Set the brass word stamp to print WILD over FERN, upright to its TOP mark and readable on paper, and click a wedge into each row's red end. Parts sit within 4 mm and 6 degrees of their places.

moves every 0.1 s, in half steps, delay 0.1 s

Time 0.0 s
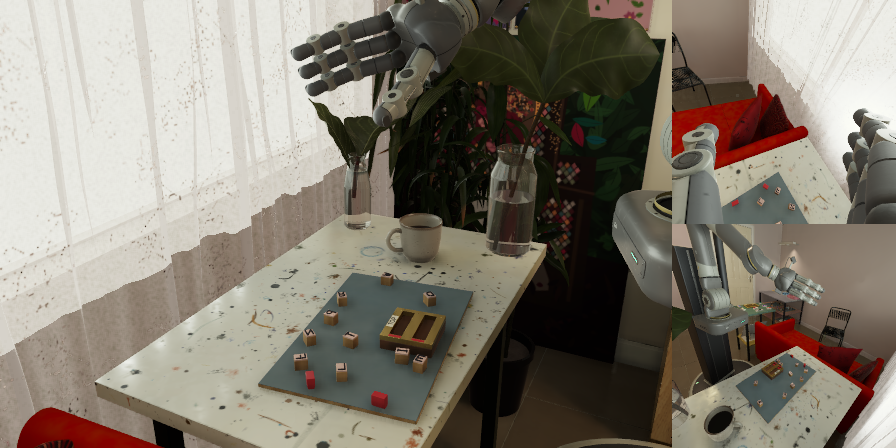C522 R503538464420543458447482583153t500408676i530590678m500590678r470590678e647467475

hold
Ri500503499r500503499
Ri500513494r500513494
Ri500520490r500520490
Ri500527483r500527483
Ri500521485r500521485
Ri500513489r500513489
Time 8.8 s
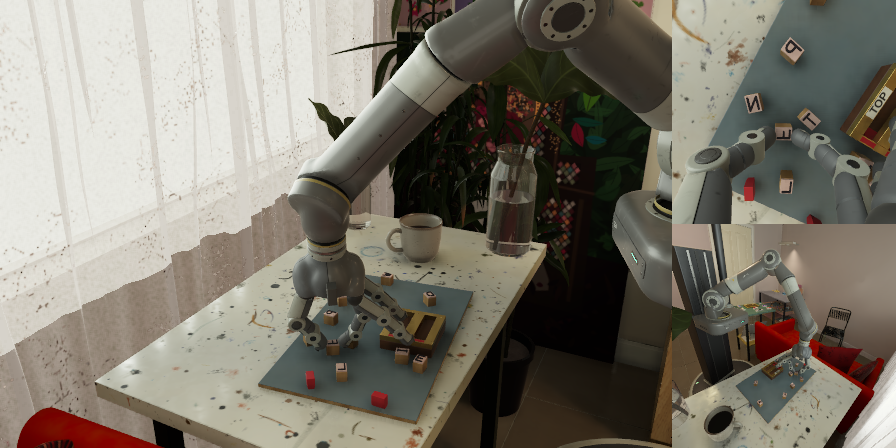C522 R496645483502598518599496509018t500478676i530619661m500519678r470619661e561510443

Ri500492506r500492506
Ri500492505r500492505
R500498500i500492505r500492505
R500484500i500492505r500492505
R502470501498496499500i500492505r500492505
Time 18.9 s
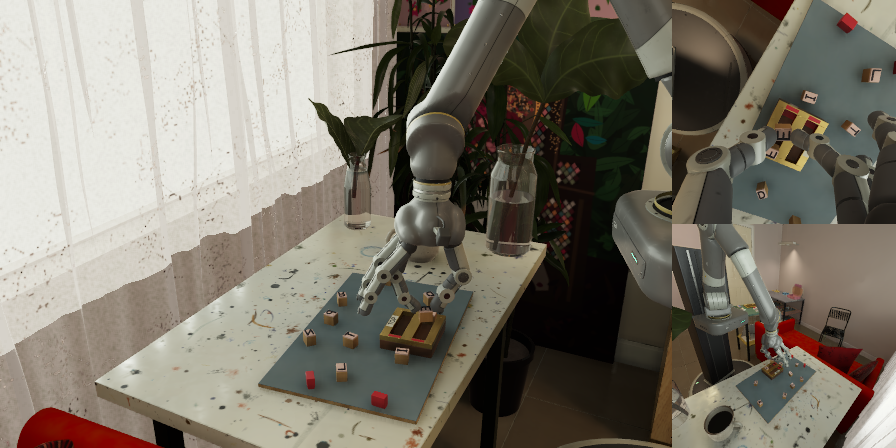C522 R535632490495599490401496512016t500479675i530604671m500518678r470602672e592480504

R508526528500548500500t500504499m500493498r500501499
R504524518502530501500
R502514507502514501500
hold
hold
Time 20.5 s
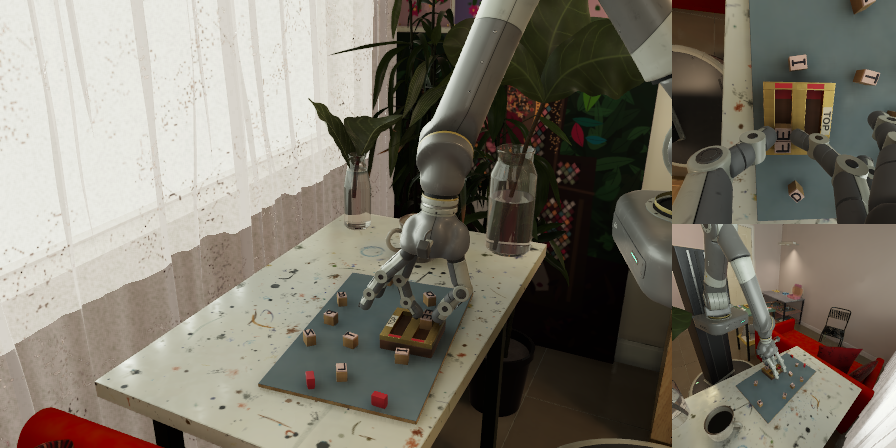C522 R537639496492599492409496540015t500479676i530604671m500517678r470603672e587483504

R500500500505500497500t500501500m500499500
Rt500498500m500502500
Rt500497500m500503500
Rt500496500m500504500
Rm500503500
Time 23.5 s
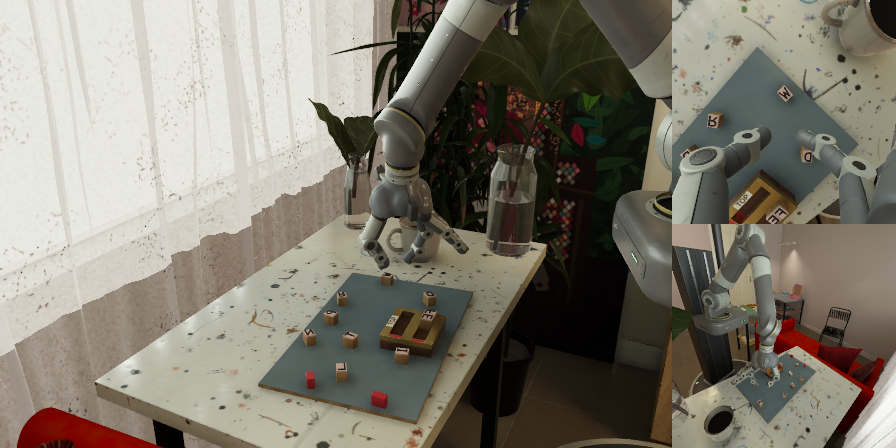C522 R526632535499598521597496523030t500473676i530625657m500525678r470624657e572489475

R487514540504572499500
R487526538504564499500
R493528527503546499500
R496524518503526499500
R499514508502512501500
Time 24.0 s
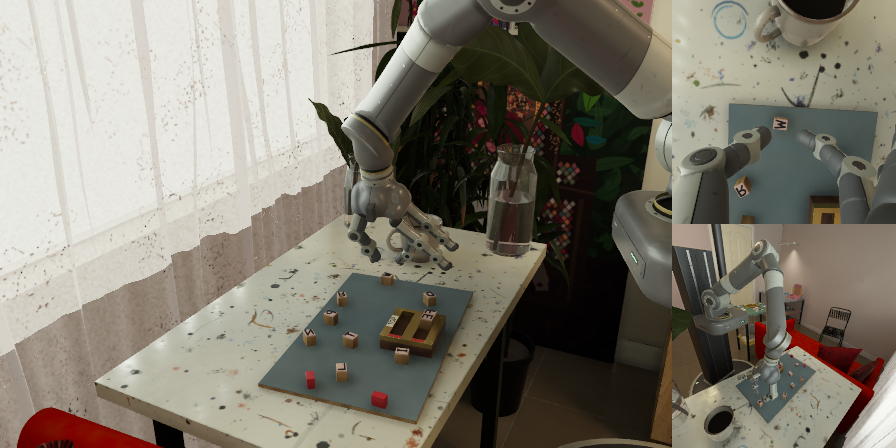C522 R523636545513597520592495461030t500472676i530625657m500525678r470624657e558505470

hold
hold
hold
R500510500
R500520500t500501500
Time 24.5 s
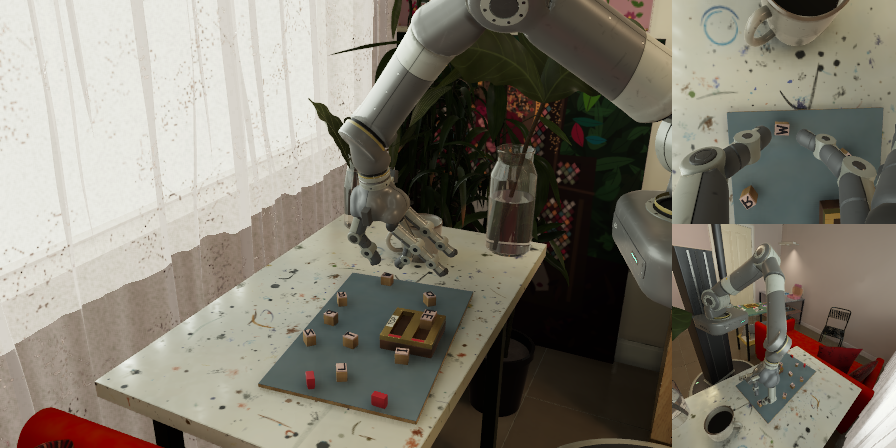C522 R523638546514597520590496456030t500472676i530625657m500525678r470624657e556507471

R499526502t500504499i500498502m500495499r500498502
R501526503t500504500i500500499m500497500r500501500
R502522501t500505500m500495500
R501514498t500504500i500501499m500496500
R500506500t500505500m500495500
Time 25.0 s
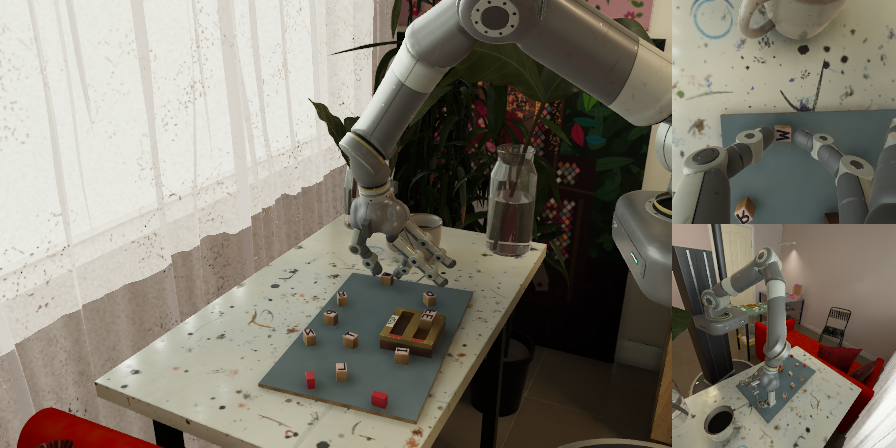C522 R523644546514597520590496456021t500477676i530621660m500521678r470625657e553511472

Rt500501500m500499500
Rt500503499i500502498m500496498r500499500
Rt500505498i500497503m500491497r500495504
R500500500i500492506m500492497r500492507
R501486498t500505498i500491507m500491497r500493506
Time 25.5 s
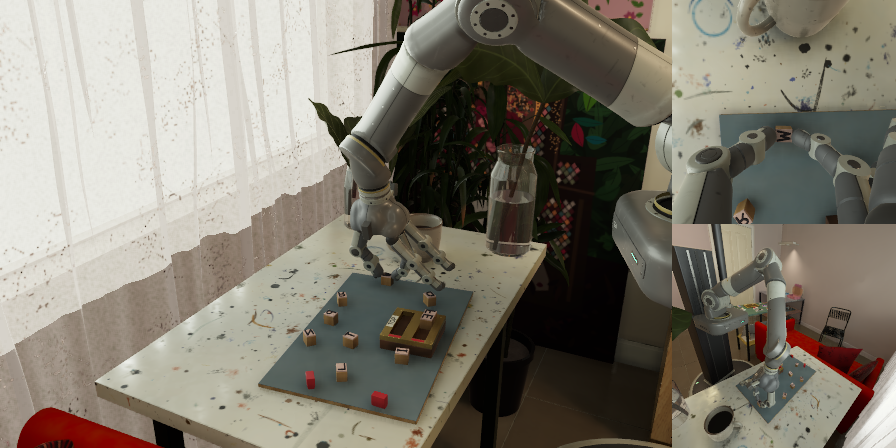C522 R523645546514597520590496456017t500479676i530620661m500519678r470617663e553511472

R502470494i500492506r500494504e516478497
R503452478i500492505r500495504
R504442457500498500500i500492505
R508450427i500493504r500500499
R511466405501496498500i500492504
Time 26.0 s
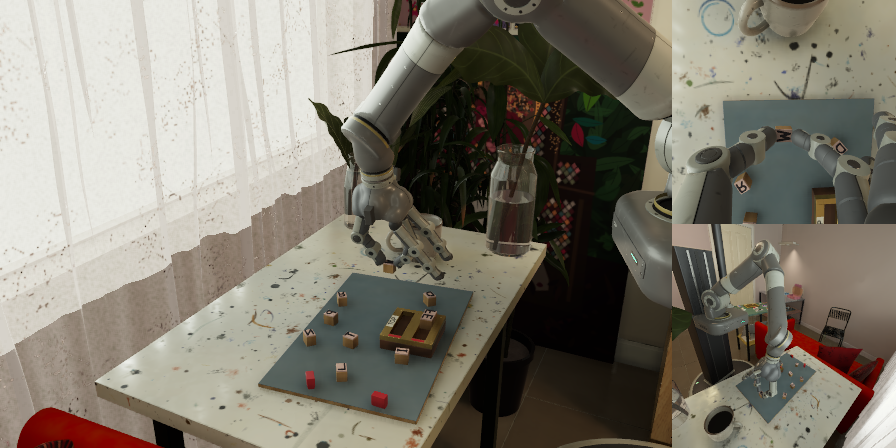C522 R523634539513597520590497457017t500479675i530607670m500519678r470608670e559504467

R513484393501496498500i500493504r500497502
R512498388500496500500i500494503r500492504
R513512393498496499500i500495502r500493504e528502423
R512522407e516522415
R508528433501498498500i500497501r500496502e506524437
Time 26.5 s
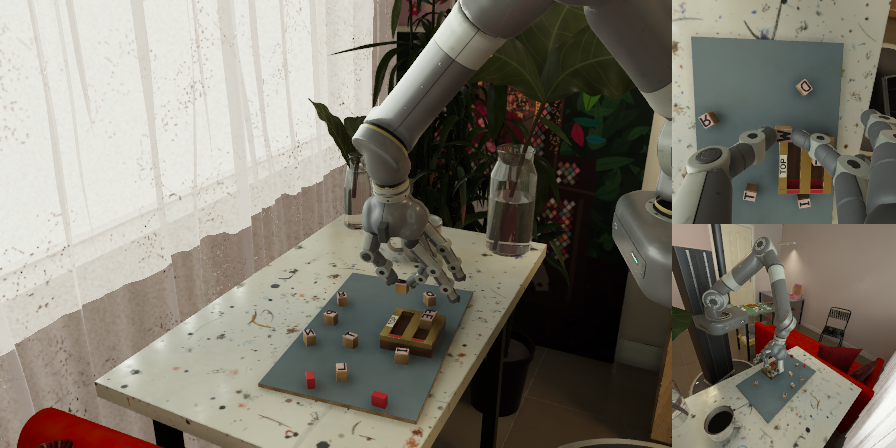C522 R527632510513597520592496460017t500479675i530597675m500519678r470601674e570498447

R505524460e502516469
R502514482e499506489
Rr500497501e498502499
hold
hold
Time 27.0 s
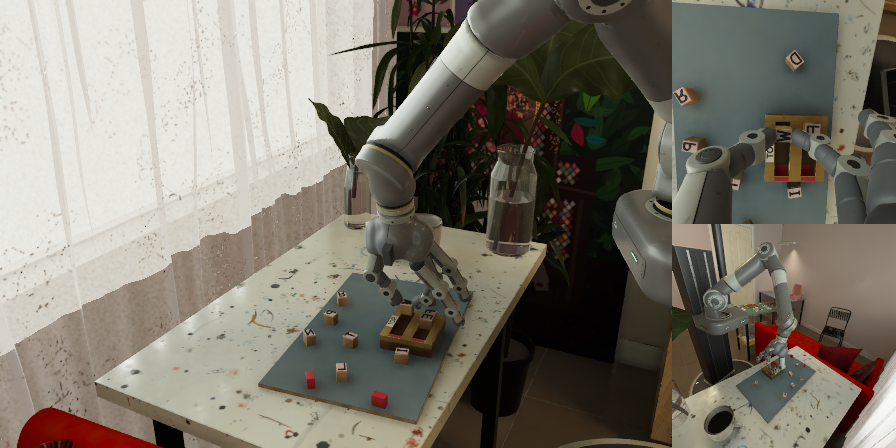C522 R528637502513597521592496461017t500479675i530595676m500519678r470596676e571502438

R500502500498498499500
R500506500498496499500
R499508502
R502508501
R502508501
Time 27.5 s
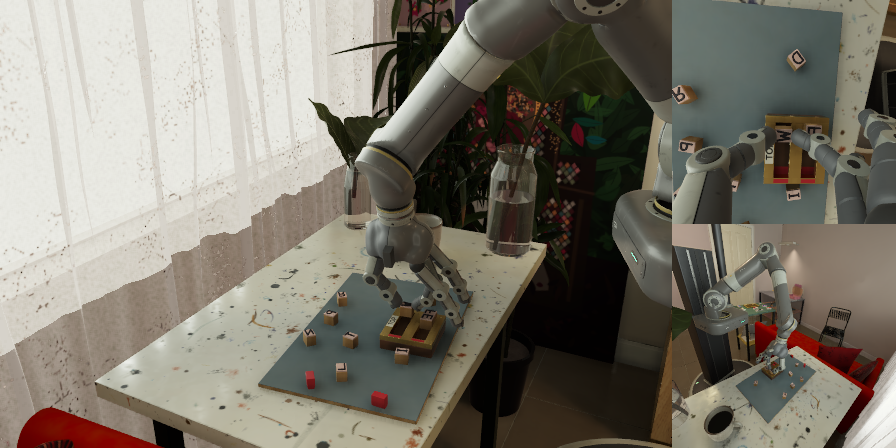C522 R528638502513597521592495462017t500479675i530595676m500519678r470595676e570502439

R501506503
R501504503
R501502503
hold
hold
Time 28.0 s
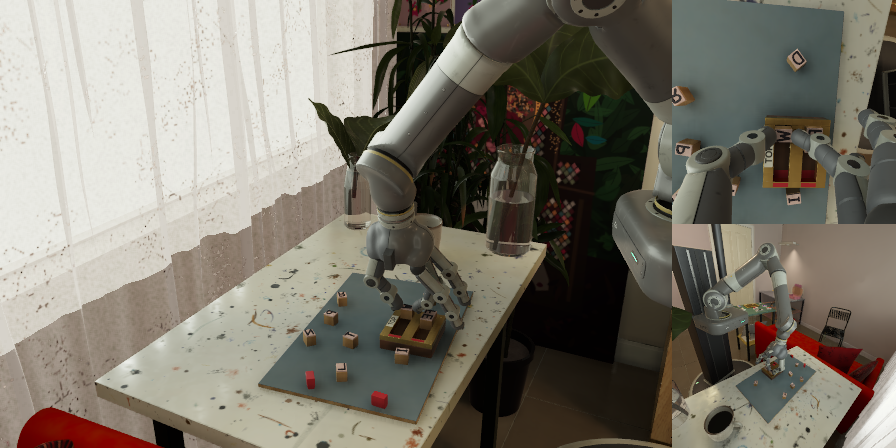C522 R529639503513597520592495462017t500479675i530595676m500519678r470595676e569503439

hold
R500498500t500503499m500496499
Rt500501500m500499500
R500498500t500498500m500501500
Rt500497500m500502500
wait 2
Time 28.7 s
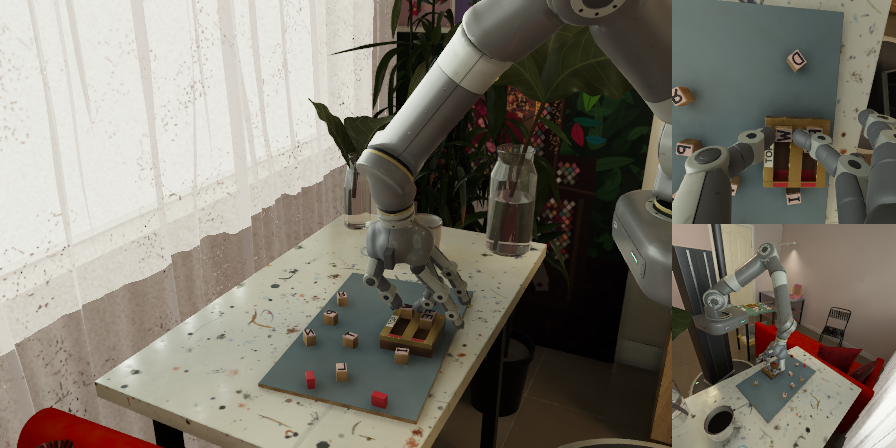C522 R528639503513597520592495462021t500477676i530595676m500521678r470595676e569502439

Rt500499500i500513493m500502500r500513493
Rt500499500i500517491r500517491
Rt500499500i500517490r500516490
R497494501i500514490r500515489
R495490503i500511492
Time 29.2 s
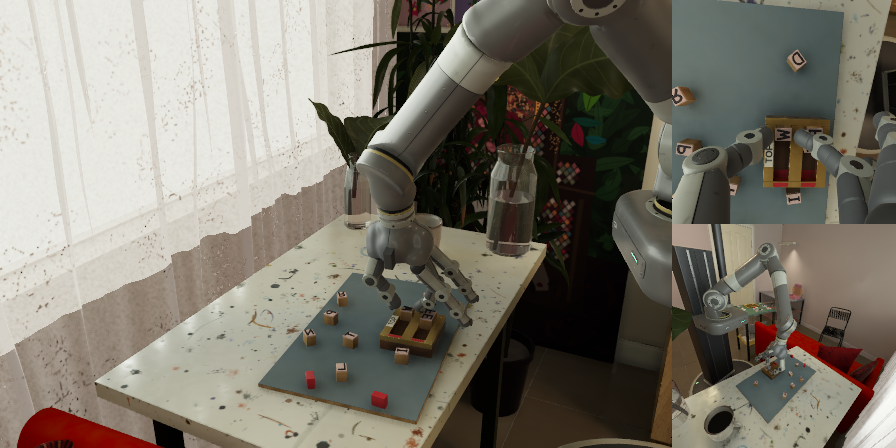C522 R528639503513597520592495462024t500475676i530610668m500522678r470611668e569502439

R496484501i500508494r500508494
R497478495502500501500t500497500i500506496m500503500r500505496
R498472480504498499500r500504497e523500463
R496474463508494496500i500502498e527516437
R490486435515490494500e535532415
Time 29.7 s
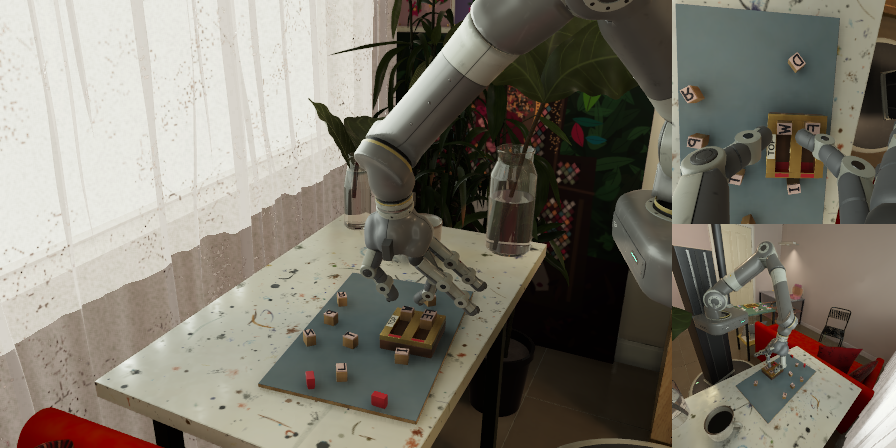C522 R528634501513597522593496463029t500473676i530624658m500525678r470623658e573501436

R486500415519488494500i500503497e541558389
R486514411519486494500i500504496e544590376
R488526418516488495500e543604384
R491530440512492496500e532582422
R495526465509494499500i500505496e519556456
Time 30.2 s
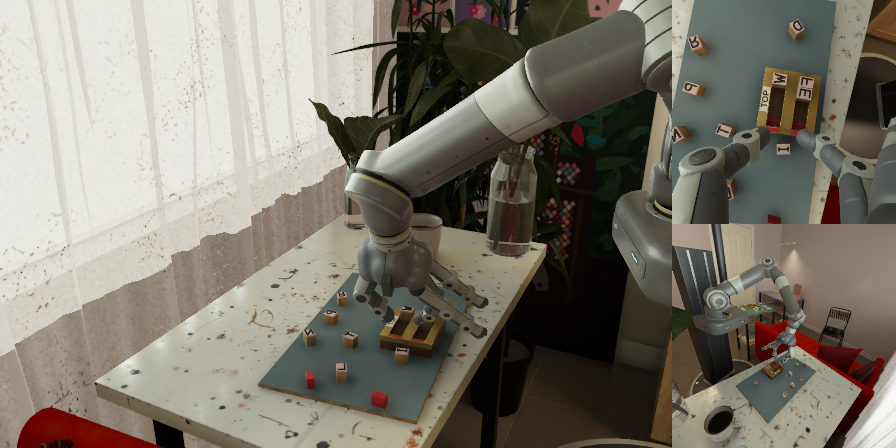C522 R525634480515591538596496472031t500472676i530622660m500526678r470624657e584519407

R499516485e510530478
R499506496i500503497
hold
Ri500499500
hold
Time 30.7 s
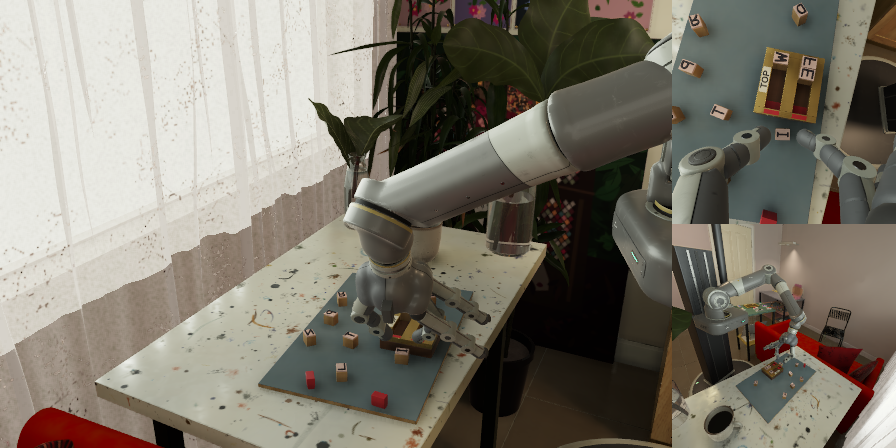C522 R524638475514590542597497475031t500472676i530625656m500526678r470624657e587527401

R502508501
R501518503i500501500
R499524502t500503499i500500501m500495499r500499501
R498526499t500503500i500500501m500497500r500500499
R500520500500498500500t500504500m500496500
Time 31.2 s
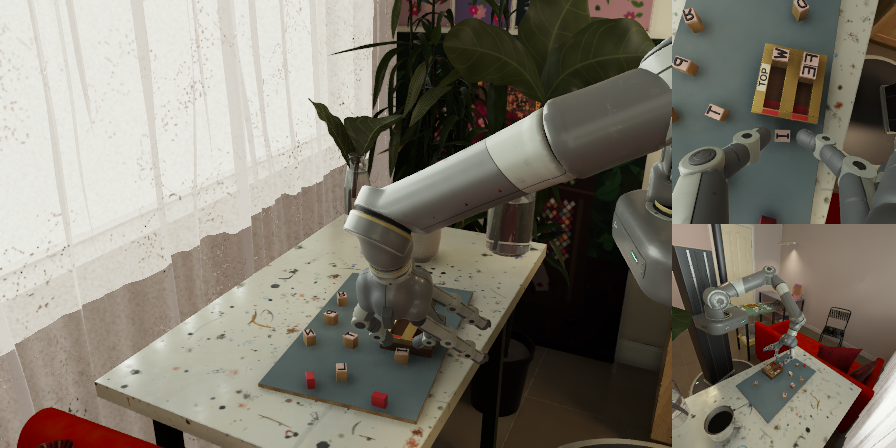C522 R524642476514590542597496475029t500472676i530626656m500525678r470624657e585529401

R502514501t500504500m500496500
Rt500504500m500496500r500503497
Rt500504500m500496500
Rt500499500m500499500
Rt500502499i500500499m500495498r500503497
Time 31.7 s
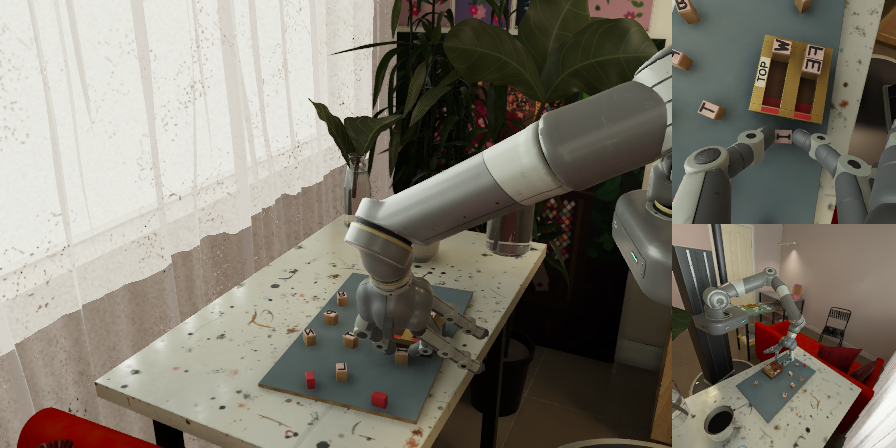C522 R524645475514590542597496476019t500477676i530623659m500520678r470620661e585531400

R499498502t500504498i500496503m500492497r500499501
R499486502t500505498i500492506r500495504
R499468502t500505499i500493505r500493505
R503450511500504500500t500505499i500496503m500493498r500493505
R504440527500506500500i500499501r500492505
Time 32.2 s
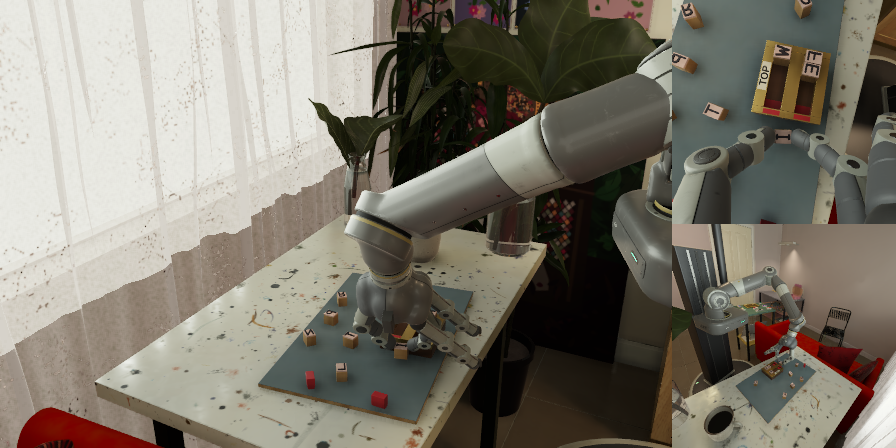C522 R524641476514590542597497476017t500478675i530610669m500518677r470615666e586529401

R507446555500510500500r500492505
R509462579500516500500t500505498i500501499m500492497r500492505
R510494584501518498500r500493504
R508524570501514498500
R504534544500508500500i500497502r500497502
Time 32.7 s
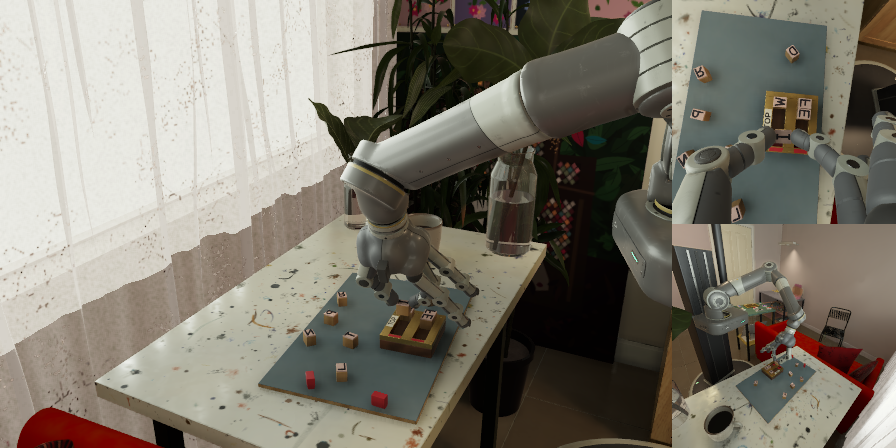C522 R526631492519590540593496464017t500478675i530608670m500518677r470603673e580523408

R502528520i500495503r500497501
R501514504
hold
Ri500498501r500497501
hold
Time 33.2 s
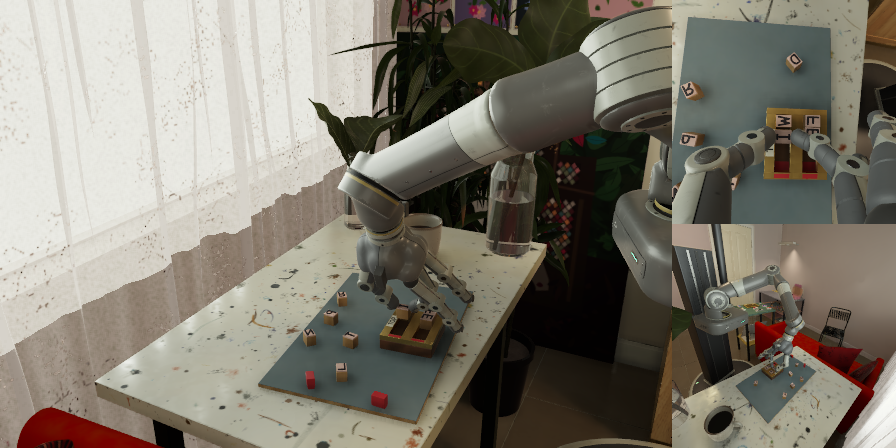C522 R526637497520590539592496461017t500478675i530603673m500518677r470598675e574527410

hold
R502504501i500498501r500498501
R502506501
R501508503
R501508503
R501506503i500498501
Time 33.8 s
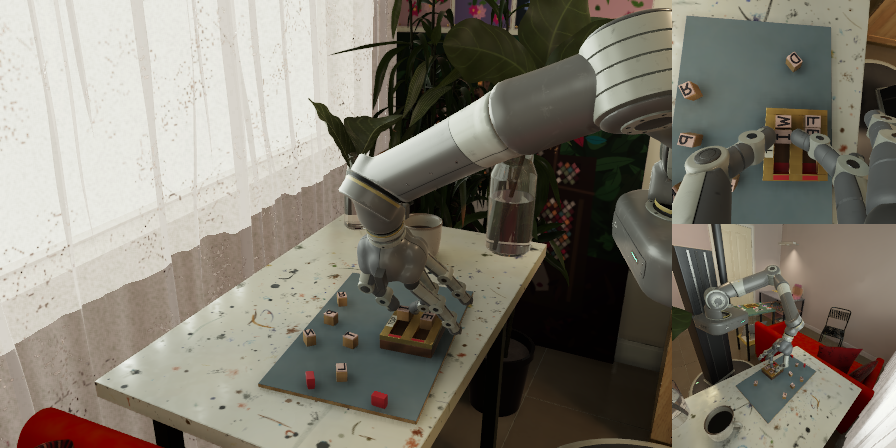C522 R527638498520590539592496461017t500478675i530601674m500518677r470595676e574527410

R501504503
R501504503
hold
hold
hold
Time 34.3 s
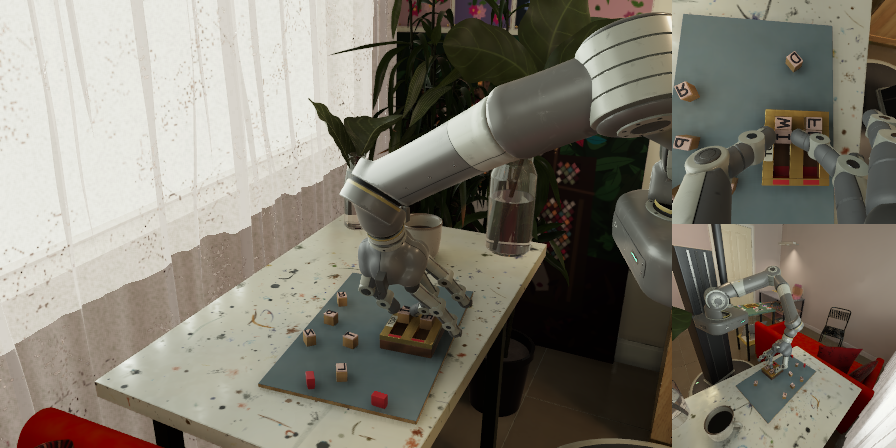C522 R527639498520590539592496461017t500478675i530599675m500518677r470595676e574528410

R500498500t500503499m500496499
Rt500499500m500499500
Rt500498500m500501500
Rt500497500m500502500
hold
Rt500499500
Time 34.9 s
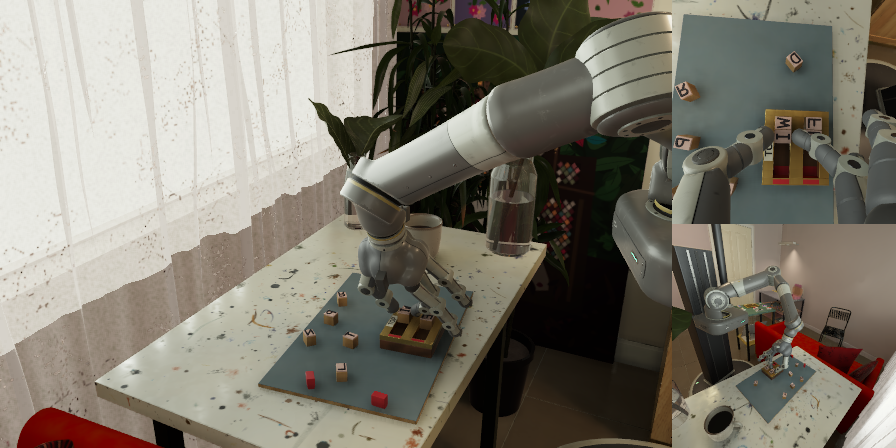C522 R527639498520590539592496461021t500476675i530599675m500520678r470595676e574528410

Ri500512493m500502500r500515492
Ri500518488m500502500r500517491
R499498502i500518487m500502500r500517490
R497494503i500512491r500516489
R495490503i500508494m500501500r500512491
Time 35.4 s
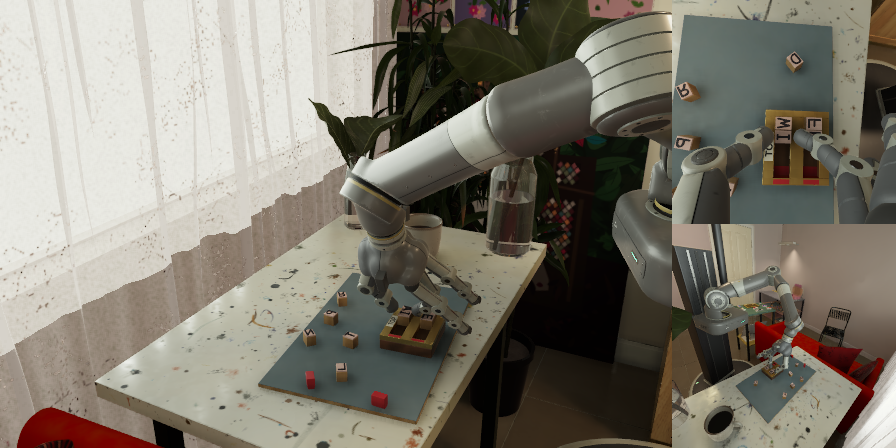C522 R527638499520590539592496461024t500475675i530619662m500523678r470615665e574528411

R497484501i500505496r500508493
R499478497500498500500t500497500i500503497m500503500r500504496
R495474490500486500500r500504496
R487474481500468500500i500503497r500503497
R479484470500448500500i500505496e542456493
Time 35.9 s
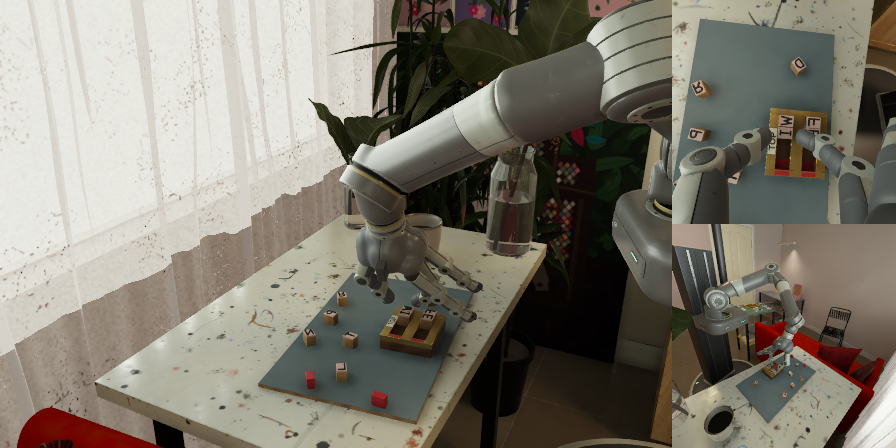C522 R525633497517590540595496469029t500473675i530621661m500525678r470620661e576525410

R473494461500434500500e546450496
R468500456500426500500i500503497r500503497e545444505
R469500454500422500500r500506494
R469500454500420500500
R468498456500420500500
